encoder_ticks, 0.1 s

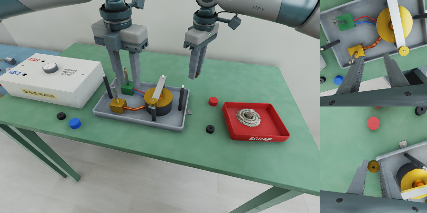R joints 103 39 -91 99 -79 96 -161, 609 -211 930, 0 0 -100, -66 75 0, 26. L joints 107 21 -86 103 107 -96 -126, 536 30 974, 0 0 -100, -50 -87 0, 46. Torso joints 555. Camera 134 -12 1280, 68 -9 -73, -14 -99 0
3222,2494,1017,3179,1151,3140,219,26,3261,2282,1071,3221,3268,955,617,46,555

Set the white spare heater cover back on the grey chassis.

3243,2398,1033,3126,1178,3155,221,0,3284,2361,1023,3172,3272,957,886,75,555
